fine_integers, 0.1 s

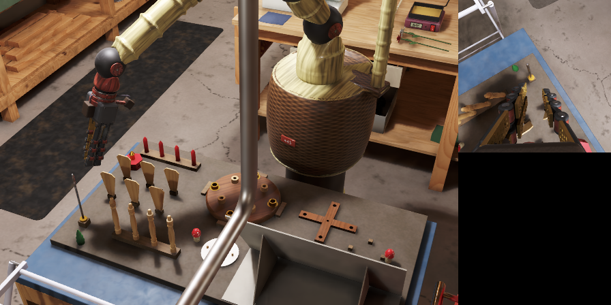R 840 -229 243, 37 -9 -92, -23 -97 0, 28. Base. Camera 1538 907 1245, -59 -52 -62, -65 76 -3
84050,-22874,24338,30140,-3476,5974,2772,0,0,0

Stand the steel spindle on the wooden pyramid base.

87275,-22858,24169,29901,-3717,6590,2771,7,23,1
